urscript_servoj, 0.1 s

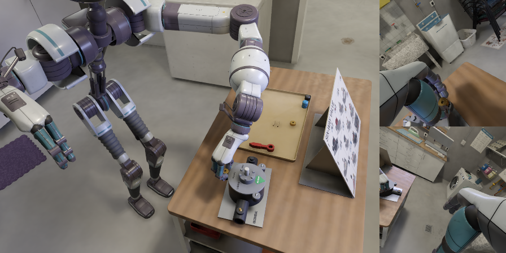R joints 103 94 -42 126 -88 88 -146, 496 -454 1293, 0 0 -100, 100 0 0, 119, tips 21 -14 152, 30 130 154, 6 130 155. L joints 110 31 -98 91 108 -47 -37, 721 -49 922, 0 -1 -100, -4 100 -1, 17, tips 21 -38 153, 33 -75 154, 9 -75 154. Torso joints 464. Base. Camera 1124 -569 1795, -52 49 -69, 76 64 -12
servoj([1.8035, 1.6433, -0.7378, 2.2063, -1.5346, 1.5287, -2.5552]) # right
rq_move(0) # right
set_thumb([0.021, -0.014, 0.152]) # right
set_index([0.030, 0.130, 0.154]) # right
set_middle([0.006, 0.130, 0.155]) # right
servoj([1.9228, 0.5402, -1.7168, 1.5854, 1.8774, -0.8244, -0.6498]) # left
rq_move(219) # left
set_thumb([0.021, -0.038, 0.153]) # left
set_index([0.033, -0.075, 0.154]) # left
set_middle([0.009, -0.075, 0.154]) # left
set_torso([0.464])
set_base([0.000, 0.000, 0.0000])

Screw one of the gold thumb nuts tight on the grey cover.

servoj([1.8023, 1.6478, -0.7400, 2.2071, -1.5328, 1.5244, -2.5570]) # right
servoj([1.8099, 0.4656, -1.5380, 1.4310, 1.9745, -1.1414, -1.0790]) # left
rq_move(251) # left
set_thumb([0.023, -0.050, 0.149]) # left
set_index([0.032, -0.071, 0.152]) # left
set_middle([0.009, -0.070, 0.151]) # left
set_base([0.000, 0.000, -0.0002])
